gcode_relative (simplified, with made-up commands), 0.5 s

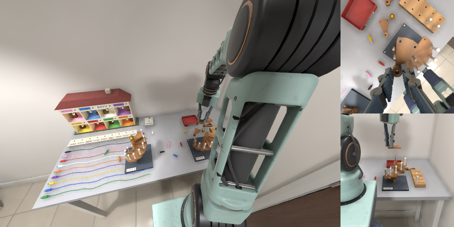R 417 -156 271, 0 0 -100, -61 -79 0, 20. Base. Camera 2 118 729, 73 -15 -67, -21 -98 0

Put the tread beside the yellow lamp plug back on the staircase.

G91 G1 X-27.6 Y-34.1 Z-14.1 A0.0 B0.0 C0.0 S0.0
